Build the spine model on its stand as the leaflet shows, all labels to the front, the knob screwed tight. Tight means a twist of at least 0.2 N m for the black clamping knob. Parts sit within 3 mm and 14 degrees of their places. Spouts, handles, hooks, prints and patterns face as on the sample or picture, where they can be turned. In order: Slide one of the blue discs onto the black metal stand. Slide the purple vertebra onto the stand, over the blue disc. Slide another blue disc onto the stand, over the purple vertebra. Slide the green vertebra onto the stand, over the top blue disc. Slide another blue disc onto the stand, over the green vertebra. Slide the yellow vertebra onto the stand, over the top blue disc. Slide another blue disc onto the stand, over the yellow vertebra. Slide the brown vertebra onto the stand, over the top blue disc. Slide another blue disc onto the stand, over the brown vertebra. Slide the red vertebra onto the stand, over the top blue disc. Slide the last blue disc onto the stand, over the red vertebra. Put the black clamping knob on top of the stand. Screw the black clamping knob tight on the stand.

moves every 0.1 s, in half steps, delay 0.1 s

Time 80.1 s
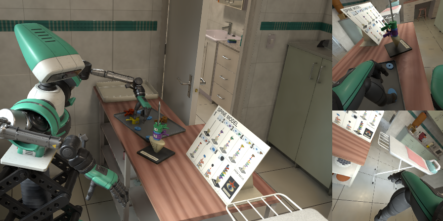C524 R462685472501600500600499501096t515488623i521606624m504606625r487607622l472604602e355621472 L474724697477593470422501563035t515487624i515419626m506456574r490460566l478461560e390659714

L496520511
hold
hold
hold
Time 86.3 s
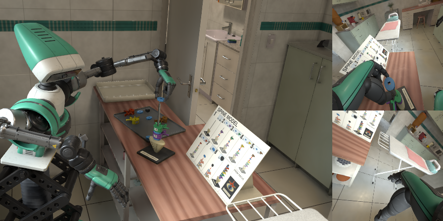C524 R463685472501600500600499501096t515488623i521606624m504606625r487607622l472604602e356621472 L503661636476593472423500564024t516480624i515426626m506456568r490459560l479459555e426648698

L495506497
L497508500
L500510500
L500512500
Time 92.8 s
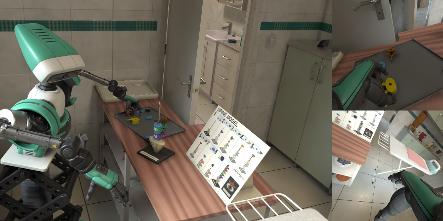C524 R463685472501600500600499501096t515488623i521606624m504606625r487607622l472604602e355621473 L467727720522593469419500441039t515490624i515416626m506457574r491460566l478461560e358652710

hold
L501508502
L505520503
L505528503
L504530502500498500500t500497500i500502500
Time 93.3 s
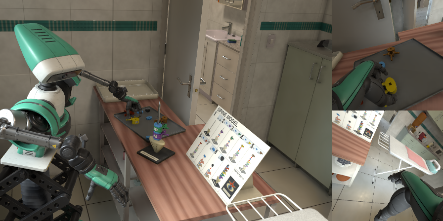C524 R462685472501600500600499501096t515488623i521606624m504606625r487607622l472604602e355621473 L468730720522593469419500441039t515490624i515416626m506457574r491460566l478461560e360652711

L502526503t500491500i500508500
L501520502t500493500i500508500
L500512500t500495500i501505500m500500499r500500499
Lt500489499i501510499m500500497r500500497l501499498
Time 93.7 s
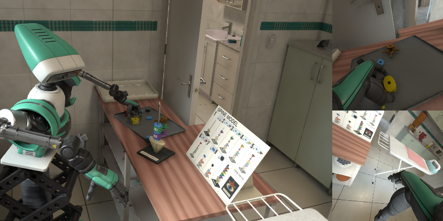C524 R463685472501600500600499501096t515488623i521606624m504606625r487607622l472604602e355621473 L468734720522593469420500440030t515484624i515422626m506457574r491460566l478461560e362653711

Lt501483497i502516497
Lm500500497r500500497l501499497
L500496500t502482496i502518496m500500497r499500497
L500482500m500500497l500500498
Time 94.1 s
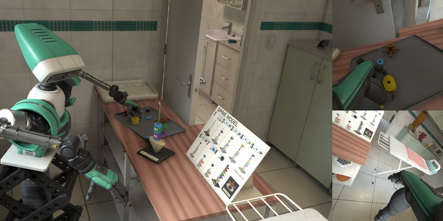C524 R463685472501600500600499501096t515488623i521606624m504606625r487607622l472604602e355621473 L468735720522593470420500440027t515482624i515424625m506457571r491460563l479460557e362653711

L502460499502502499500m500500497r500500497l500500498
L505428491502512499500m500500497l500500498
L511404479500522500500t501482497m500500497r500499497l500499498e479498493
L526396452498534501500
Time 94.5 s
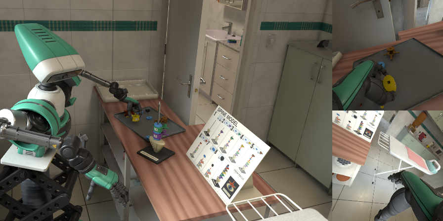C524 R463685472501600500600499501096t515488623i521606624m504606625r487607622l472604602e355621473 L468727720522593470418500443027t515482624i515424625m506457567r490460560l479460554e360652711

L540398428498542501500m500500497r500499498l500499498
L547406414500544500500
L551408409499544498500
L549412408497544500500t502481497m500498499r499499499l500499499
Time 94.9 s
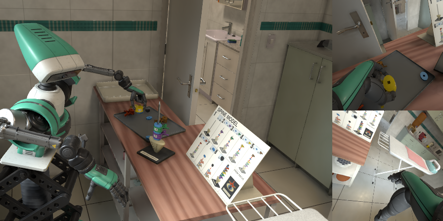C524 R462685472501600500600499501096t515488623i521606624m504606625r487607622l472604602e355621472 L475707707512593465406500466027t515482624i515424625m506457564r490459557l478459552e361653711

L549410408498544501500
L548410409500544500500
L549410408500544500500
L549412408499544498500
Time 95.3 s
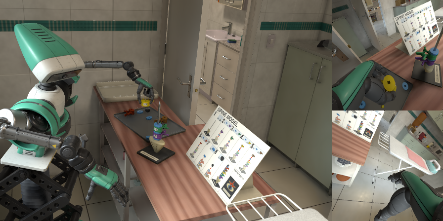C524 R462685472501600500600499501096t515488623i521606624m504606625r487607622l472604602e355621472 L484688688501593463400500497028t515482625i515424625m506455563r490458556l478458551e376654714

L549412408500544500500
L548410406500542500500e616488482
L550412405498542501500e619478470
L550418402499542498500
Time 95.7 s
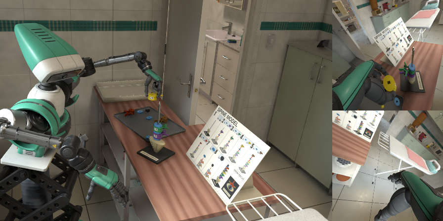C524 R463685472501600500600499501096t515488623i521606624m504606625r487607622l472604602e355621472 L494668666488593465405499531028t515482625i515424625m506455563r490458556l478458551e404652710

L550432399500542500500
L548460403500538500500
L543490413500532500500
L530508438499518498500
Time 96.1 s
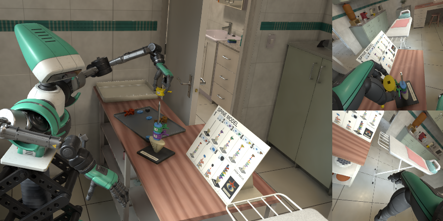C524 R463685472501600500600499501096t515488623i521606624m504606625r487607622l472604602e355621473 L503657649479593469416499555028t515482625i515424625m506455563r490458556l478458551e422649702

L517512461
L508510484
hold
hold
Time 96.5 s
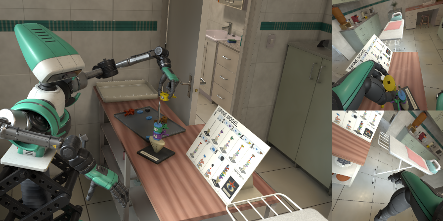C524 R463685472501600500600499501096t515488623i521606624m504606625r487607622l472604602e355621472 L507659639477593471421500561028t515482625i515424625m506455563r490458556l478458551e429649696

L500498500
hold
L496498498
L491500495
L489500493
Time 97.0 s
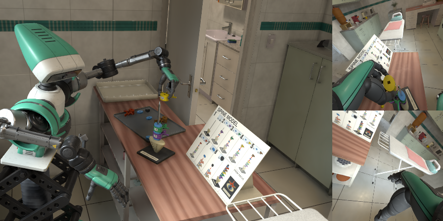C524 R463685472501600500600499501096t515488623i521606624m504606625r487607622l472604602e355621472 L507659639477593471421500561028t515482625i515424625m506455563r490458556l478458551e429649697

L491498492
L492498493t503481496i501517497r500499499
L489500493
L489500493
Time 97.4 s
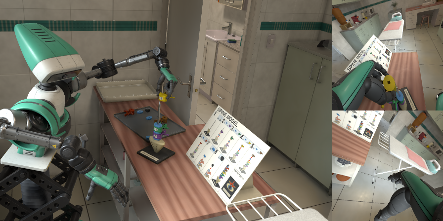C524 R463685472501600500600499501096t515488623i521606624m504606625r487607622l472604602e355621472 L505659637477593471421500561028t516482625i515424625m506455563r490458556l478458551e428649697

L489500493
L489500493
L489500493500498500500
L493502495
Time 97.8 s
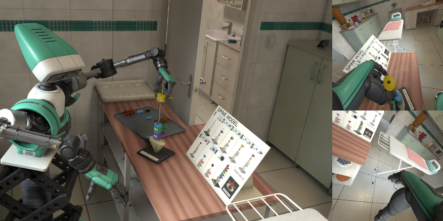C524 R463685472501600500600499501096t515488623i521606624m504606625r487607622l472604602e355621472 L503659636477593471421500561028t517481624i514424625m506455563r490457556l478458551e427650698

L495506497t500482497
L497510500
L499512498
L500512500e497498502
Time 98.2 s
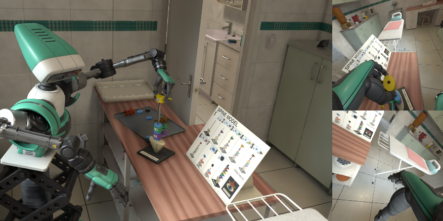C524 R463685472501600500600499501096t515488623i521606624m504606625r487607622l472604602e355621472 L502660636478593470420500560028t516481625i514424625m506455563r490457556l478458551e426650699

L500510500
L500508500
L499512498
L500512500
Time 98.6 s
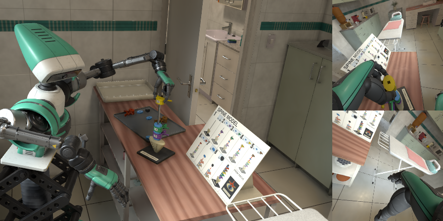C524 R463685472501600500600499501096t515488623i521606624m504606625r487607622l472604602e355621472 L502663635478593470420500560028t516482625i514424625m506455563r490457556l478458551e425650700

L500512500
L500510500
L500512500
hold
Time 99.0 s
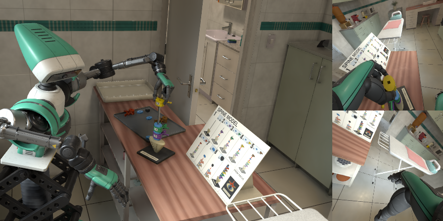C524 R462685472501600500600499501096t515488623i521606624m504606625r487607622l472604602e355621472 L502665635478593470420500560028t516482625i514424625m506455563r490457556l478458551e425651700

hold
hold
L500518500
L500540500
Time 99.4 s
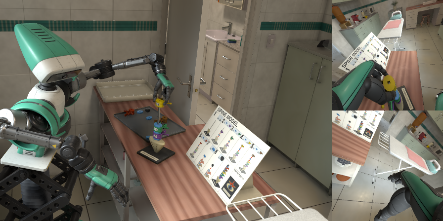C524 R463685472501600500600499501096t515488623i521606624m504606625r487607622l472604602e355621472 L502666636478593470420500560028t516482625i514424625m506455563r490457556l478458551e424652700

L500568500t500481496i503517497
L500584500
L500592500e485524510
L500584500e488518507
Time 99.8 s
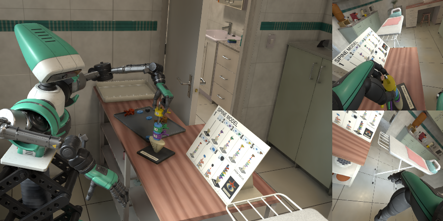C524 R463685472501600500600499501096t515488623i521606624m504606625r487607622l472604602e355621472 L502680636477593470420500560028t515482625i516424625m506455563r490457556l478458551e422656702

L499562498
L499540498t501486497i501513498
L500516500t500495499i500505499
Lt500501500i500499500
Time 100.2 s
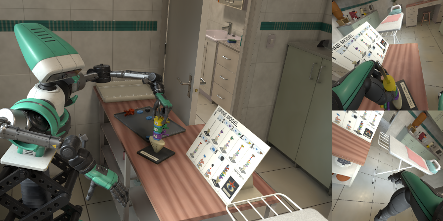C524 R463685472501600500600499501096t515488623i521606624m504606625r487607622l472604602e356621472 L502691635478593470420500560028t515482624i516424625m506455563r490457556l478458551e420659703

L500506500t500501500i500499500
Lt500502500i500498500
Lt500502500i500498500
Lt500506500i500495500m500501502r500501501l500501501
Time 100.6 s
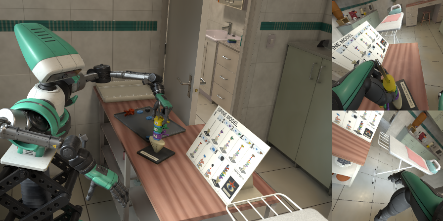C524 R463685472501600500600499501096t515488623i521606624m504606625r487607622l472604602e356621472 L502692636478593470420500560032t515485624i515421625m506455563r490457556l478458551e420660703

Lt500507500i500495500m500501505r500501502l500500503
Lt500505500m500500506r500500505l500501504
Lm500500506r500501504l501502506
Lm500500505r500501507l501502504
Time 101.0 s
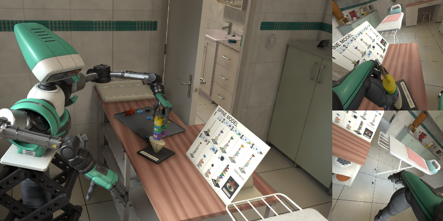C524 R463685472501600500600499501096t515488623i521606624m504606625r487607622l472604602e356621472 L502692635478593470420500560040t515491624i515416625m506455568r490458559l478459555e420659703

Lm500501505l501500502
Lr500501503l500500501
Lr500500502l500500501
Lt500499500r500500501
L500496500
L504482505l501501501
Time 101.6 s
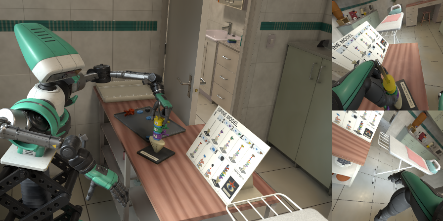C524 R463685472501600500600499501096t515488623i521606624m504606625r487607622l472604602e356621472 L502692636478593470420500560040t515491624i515416625m506456574r490460566l478460559e420659703

L510466515
L527456545
L543456573500496500500
L533468591500480500500
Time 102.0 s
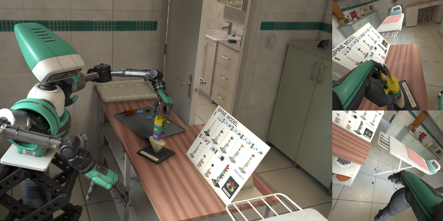C524 R462685472501600500600499501096t515488623i521606624m504606625r487607622l472604602e356621472 L504687639478593470420500560040t515491624i515416625m506456574r490460566l479461560e422658702

L510482594500462500500t500498500i499503500
L491490591500446500500t500496500i499505500
L477496584500440500500t500496500i500505500
L474500579500438500500t500496500i500505500
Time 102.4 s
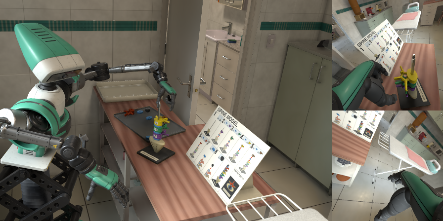C524 R463685472501600500600500501096t515488623i521606624m504606625r487607622l472604602e356621472 L509682658485593465408500540037t515489624i515419625m506456574r490460566l479461560e415657706

L475500578501436502500t500496500
L477504577501436502500t500496500
L477510577502436499500t500498500i500503500
L475516575502438499500t500493499i501509499m500500498r500500498l500500498
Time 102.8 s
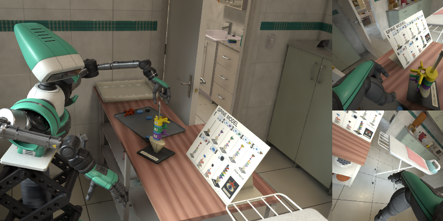C524 R463685472501600500600499501096t515488623i521606624m504606625r487607622l472604602e355621472 L504682674501593462400500496029t515484624i515423625m506456574r490460566l479461560e399656712

L476520573500438500500t500499500i501500500m500500501r500500501l501500500
L477526571501436502500i500497500m500500501r500500501l500500501
L478534569501436502500r500500501l500500501
L480538565500436500500
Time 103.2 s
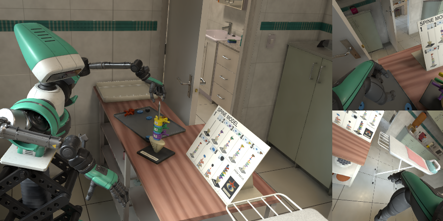C524 R462685472501600500600499501096t515488623i521606624m504606625r487607622l472604602e356621472 L500686689518593467412500453025t515481624i515426625m506457574r490460566l479461559e387655714

L481542563500436500500
L480546562500436500500
L480548559501438502500
L483550556501438502500
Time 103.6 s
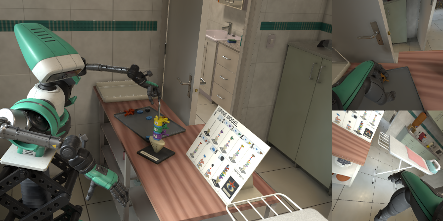C524 R462685472501600500600499501096t515488623i521606624m504606625r487607622l472604602e356621472 L496695703530593478441500419027t515482624i515424625m506456574r490460566l479461560e384655714

L485552555500436500500
L484554554500436500500
L485554552500436500500
L485554552501436502500
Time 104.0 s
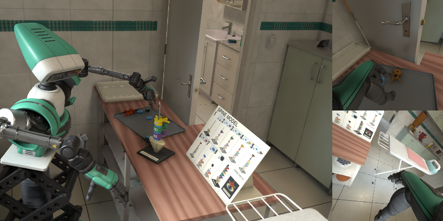C524 R463685472501600500600499501096t515488623i521606624m504606625r487607622l472604602e356621472 L493705715537593493482500402027t515482624i515424625m506456574r490460566l479461560e388657714

L485554552503436500500
L487556551503436500500e554514491
L490556549500438500500
L493550543500446500500
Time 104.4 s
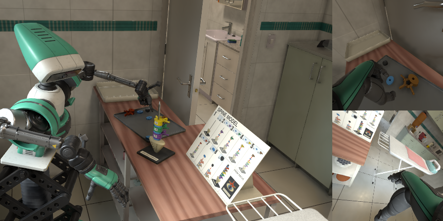C524 R463685472501600500600499501096t515488623i521606624m504606625r487607622l472604602e355621472 L490717727536593510527500404027t515482624i515424625m506456574r490460566l479461560e397660712

L492550535501458502500
L494542528501476502500
L496532521500490500500
L499518511
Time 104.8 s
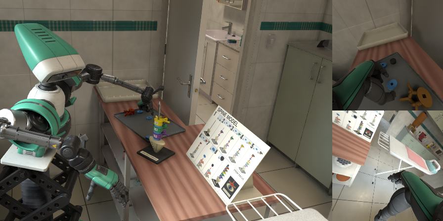C524 R463685472501600500600499501096t515488623i521606624m504606625r487607622l472604602e355621473 L489727735531593520554500416027t515482624i515424625m506456574r490460566l479461560e406663710

L498506504
hold
hold
L498508501
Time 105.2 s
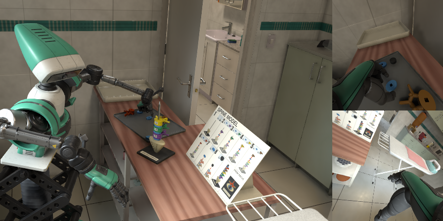C524 R463685472501600500600499501096t515488623i521606624m504606625r487607622l472604602e355621472 L489730736531593521555500417027t515482624i515424625m506456574r490460566l479461560e406664710

L497520505
L495528507
L497530505
L498526501
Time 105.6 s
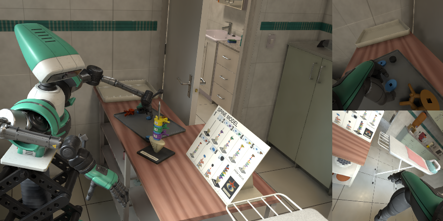C524 R463685472501600500600499501096t515488623i521606624m504606625r487607622l472604602e355621472 L488734737531593520555500416027t515482624i515424625m506456574r490460566l479461560e406665709

L498520501
L500510500
L500504500
hold
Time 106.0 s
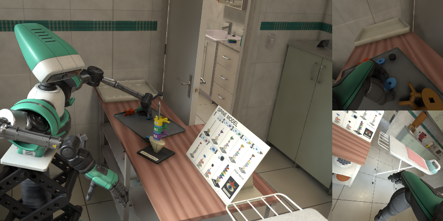C524 R462685472501600500600499501096t515488623i521606624m504606625r487607622l472604602e355621472 L488737737531593521555500416027t515482624i515424625m506456574r490460566l479461560e407666709

Lt500494500i500505500
Lt500489500i500511500
Lt500496500i500502500
L498504501t500491498i501507498m500500498r500500498l500500498
Lt500486497i501512497m500500497r500500497l501500497
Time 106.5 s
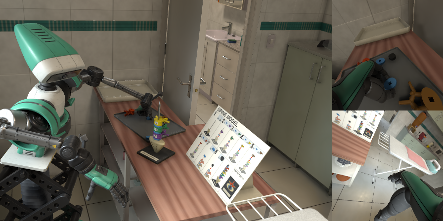C524 R462685472501600500600499501096t515488623i521606624m504606625r487607622l472604602e355621472 L488737737531593520555500416018t516476625i515431625m506456574r490460566l479461560e407666709

Lt501483496i502515497m500500497r500500497
Lt500485496m500500497r500500497l501499497
Lt500485496m500500497r500500497
Lt500485496m500500497r500500497l500500498
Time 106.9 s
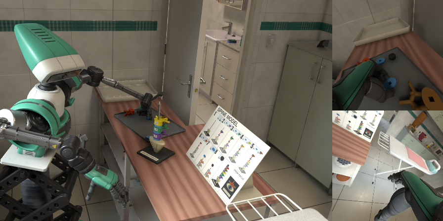C524 R462685472501600500600499501096t515488623i521606624m504606625r487607622l472604602e355621472 L488737737532593520555500416014t516473624i516432625m507456570r490460562l479460556e407666709

Li501514496m500500497r500500497l500500498
hold
L498492501t500488497i501511497m500500497r500499497l500499498
L498476501t499490498i501509498m500500497l500499498
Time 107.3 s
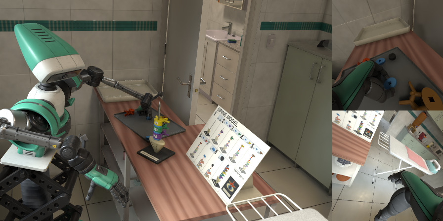C524 R462685472501600500600499501096t515488623i521606624m504606625r487607622l472604602e355621472 L488737737531593520555500416014t516473624i515432625m507456567r490460559l479460553e407666709

L502446499500506500500t500495499i501505499m500500497r500499498l500499498
L503416490500518500500t500497500i501503500m500499499r500498500l500499500
L502394473500530500500m500499502r500499501l500500501
L504388451500538500500m500500503r500500502l501501502
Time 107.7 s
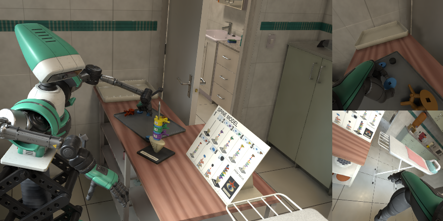C524 R463685472501600500600499501096t515488623i521606624m504606625r487607622l472604602e355621472 L488728737532593519550500414016t515474624i515431625m507456564r490459557l478459551e403663711

L506390434500542500500
L509394424500544500500
L509396421500546500500t501496499i500504499m500500501r499500501l500500501
L508396420498546501500
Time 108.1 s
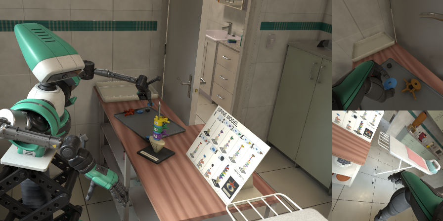C524 R462685472501600500600499501096t515488623i521606624m504606625r487607622l472604602e355621472 L489705724536593509524500403016t515474625i516431626m507456567r490459559l479460553e395658713

L510398419498546501500t501494499i500506499
L512402414499546498500
L512406409499546498500
L511410405498546501500e523486497
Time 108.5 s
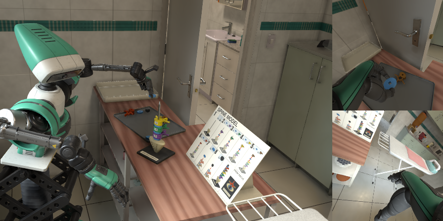C524 R462685472501600500600499501096t515488623i521606624m504606625r487607622l472604602e355621472 L491684707537593497491501400015t516474625i515431626m507456567r490459560l478460554e392656713

L513418400498544501500e532484495
L514426395500544500500e539482492
L515440386500546500500e545482490
L516448381498546501500
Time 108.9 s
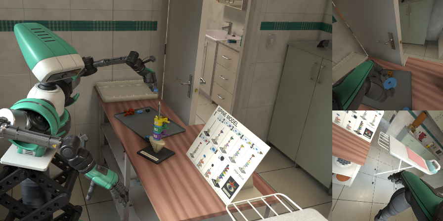C524 R462685472501600500600499501096t515488623i521606624m504606625r487607622l472604602e356620472 L493667686534593486461501408015t516474625i515431626m507456567r490459560l478460554e399653712

L516460378497546500500
L516468375497544500500
L512484383499542498500
L512502399500536500500
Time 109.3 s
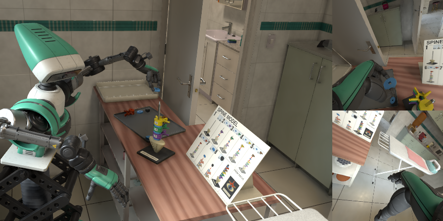C524 R463685472501600500600499501096t515488623i521606624m504606625r487607622l472604602e356621472 L496658660528593475433500425015t516474625i515431626m507456567r490459560l478460554e410650708

L511514423500526500500
L506516447e524494486
L502512470
hold
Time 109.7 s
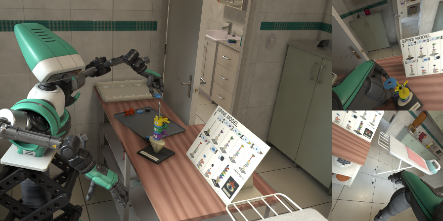C524 R463685472501600500600499501096t515488623i521606624m504606625r487607622l472604602e355621472 L498660643522593471421500439015t516474625i515431626m507456567r490459560l478460554e418649704

hold
hold
L500500500
hold
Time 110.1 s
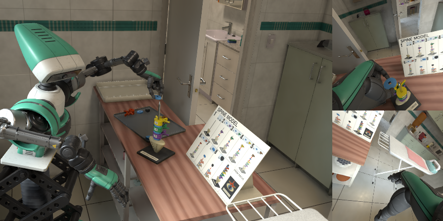C524 R463685472501600500600499501096t515488623i521606624m504606625r487607622l472604602e355621472 L498661642523593471421500439015t516474625i515431626m507456567r490459560l478460554e419649704

L502500496
L504500492
L507500489
L507500489
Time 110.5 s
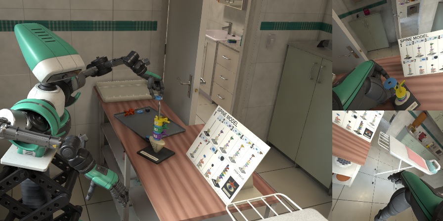C524 R463685472501600500600499501096t515488623i521606624m504606625r487607622l472604602e355621472 L498661641523593471421500439015t516474625i515431626m507456567r490459560l478460554e419649703

L507498489
L505498491
L505498491500498500500
L505500491
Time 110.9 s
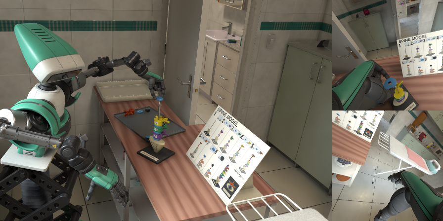C524 R463685472501600500600499501096t515488623i521606624m504606625r487607622l472604602e355621472 L500661638523593471421500439015t516474625i515431626m507456567r490459560l478460554e422648702

L507500489
L507500489
L504504492
L502508496
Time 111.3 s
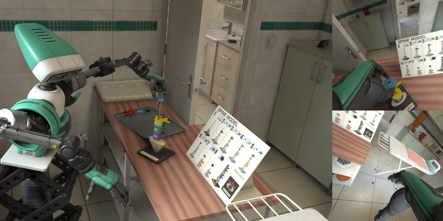C524 R463685472501600500600499501096t515488623i521606624m504606625r487607622l472604602e355621472 L501661636523593471421500438015t516474625i515431626m507456567r490459560l478460554e424648700

L500510497
L500510500
L500510500
L500512500
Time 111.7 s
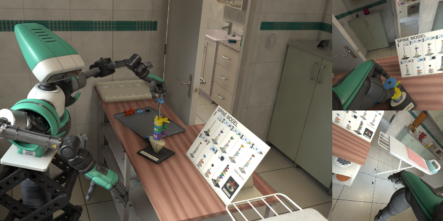C524 R463685472501600500600499501096t515488623i521606624m504606625r487607622l472604602e355621472 L501663636523593471421500438015t516474625i515431626m507456567r490459560l478460554e424649700

L500512500
L500512500
L498512501
L497512500
